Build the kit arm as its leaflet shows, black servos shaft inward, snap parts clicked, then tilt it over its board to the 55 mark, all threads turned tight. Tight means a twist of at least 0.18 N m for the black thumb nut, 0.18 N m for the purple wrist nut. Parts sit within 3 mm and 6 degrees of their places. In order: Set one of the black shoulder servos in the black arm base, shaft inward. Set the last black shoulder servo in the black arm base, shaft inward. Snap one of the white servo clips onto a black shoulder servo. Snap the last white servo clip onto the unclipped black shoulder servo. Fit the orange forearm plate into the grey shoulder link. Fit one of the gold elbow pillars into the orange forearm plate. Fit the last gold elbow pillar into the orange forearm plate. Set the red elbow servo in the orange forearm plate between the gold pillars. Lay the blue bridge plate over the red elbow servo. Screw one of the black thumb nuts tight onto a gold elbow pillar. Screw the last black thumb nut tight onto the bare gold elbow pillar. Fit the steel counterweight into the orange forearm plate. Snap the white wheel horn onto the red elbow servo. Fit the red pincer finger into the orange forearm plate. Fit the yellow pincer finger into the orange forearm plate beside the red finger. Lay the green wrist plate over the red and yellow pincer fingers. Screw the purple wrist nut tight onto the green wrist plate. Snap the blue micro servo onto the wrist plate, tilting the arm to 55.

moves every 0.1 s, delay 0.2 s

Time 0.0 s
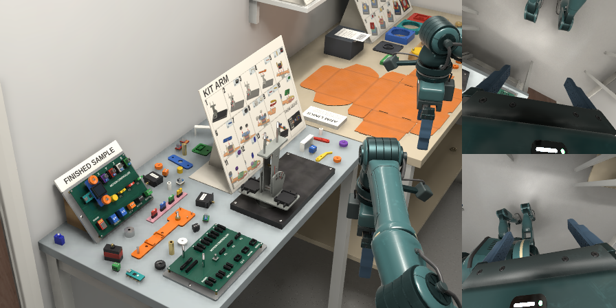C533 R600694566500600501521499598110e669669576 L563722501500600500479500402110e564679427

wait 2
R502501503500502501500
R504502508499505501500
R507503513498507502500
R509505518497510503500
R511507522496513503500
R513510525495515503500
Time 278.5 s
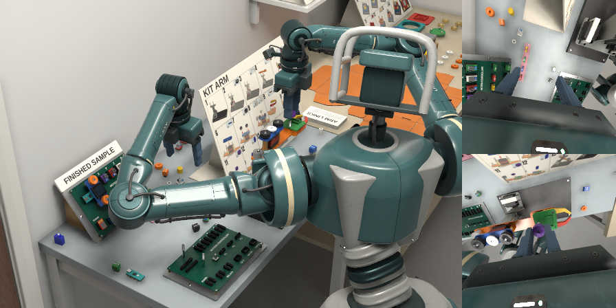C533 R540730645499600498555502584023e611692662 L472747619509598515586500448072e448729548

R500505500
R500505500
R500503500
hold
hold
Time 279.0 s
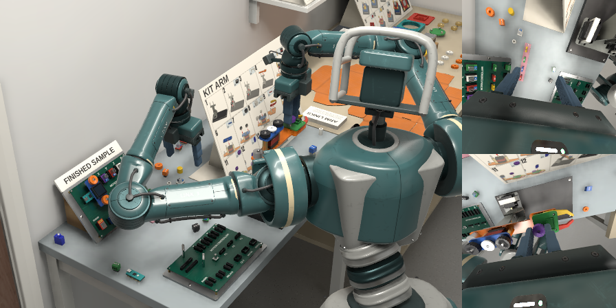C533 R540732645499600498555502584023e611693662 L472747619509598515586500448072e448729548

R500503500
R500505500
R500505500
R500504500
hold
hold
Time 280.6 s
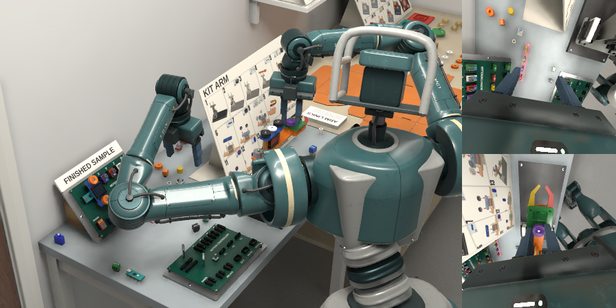C533 R539734644498600498593501463023e614683657 L472747619509598515586500448072e448729548

R502501501500555499500e501482484
R502501501500556499500
R502501501500556499500
R502501501500556499500e498483480
R502501501500556498500
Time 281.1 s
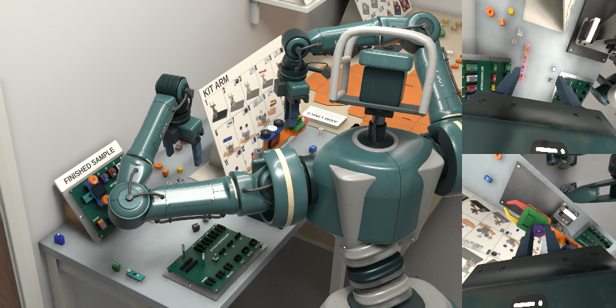C533 R539734644498600497506497400023e615673647 L472747619509598515586500449072e448728548

R502501501500557498500
R502501501501556498500
R502500501501555498500e494485473
R502500501500556499500
R502500501500556499500e497493485
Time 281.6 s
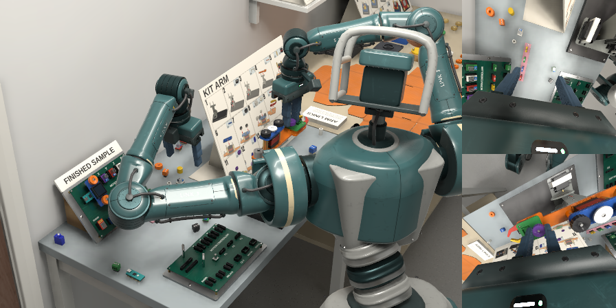C533 R539735644498600497423497436023e614667639 L472747619509598515586500448072e448728548

R502500501500555498500e499499497
R502500501500556498500e499499499
R502500501500556498500e499499498
R501500501500557499500e499500498
R501500501500556499500
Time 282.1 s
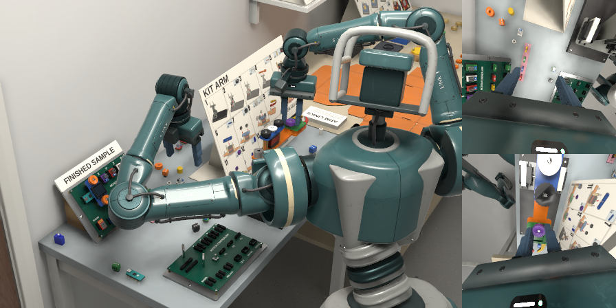C533 R539735644498600497409499542023e612663632 L472747619509598515586500448072e448728548

R501500501500552499500
R501500502501533499500
hold
hold
hold
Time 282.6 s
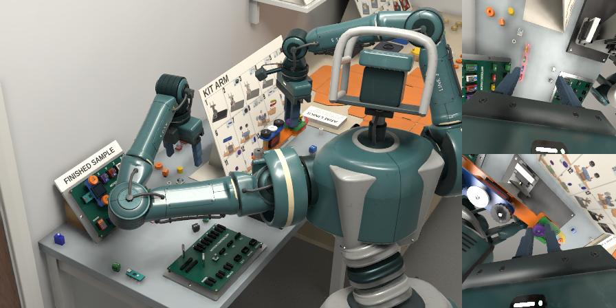C533 R539735644498600497468502595023e611661626 L472747619509598515586500449072e448729548

R501500502501500500510
R501500502501500500509
hold
hold
R500500499500496500500
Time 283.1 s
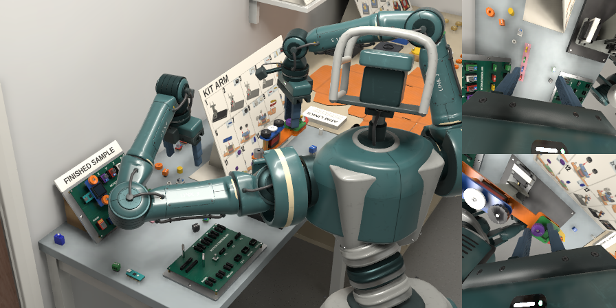C533 R540735645498600498469502595032e611661626 L472747619509598515586500448072e448729548

R500500499500489500500
R499501499500475500500
R499501499500458500500
R500500500500449500500
R500500500501446501500
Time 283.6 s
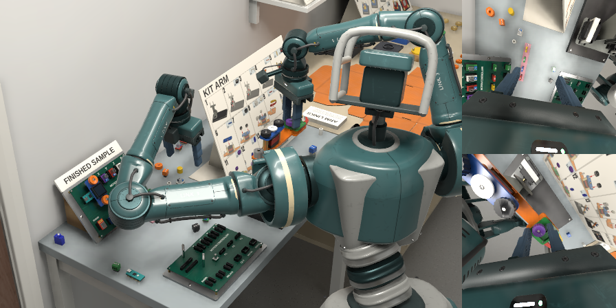C533 R539735644499600498436501577032e612663631 L472747619509598515586500448072e448729548

R500500499501445501500
R500500499500445500500
R499500500500446500500
R499500500500445501500
R500500499500445501500e502514518
